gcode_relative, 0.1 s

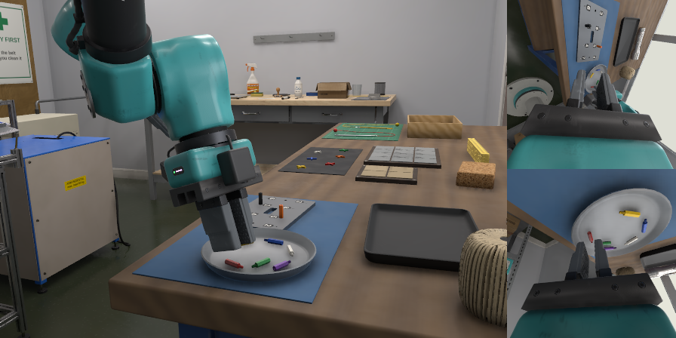R 600 -39 41, -1 -32 -95, 100 -5 1, 14. L 703 155 151, 35 -58 -73, 12 -75 65, 22. Camera 249 -349 224, 77 60 -22, 62 -79 -2

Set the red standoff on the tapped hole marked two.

T1 G91 G1 X-0.2 Y-1.2 Z-1.0
T2 G91 G1 X0.0 Y-0.1 Z0.0
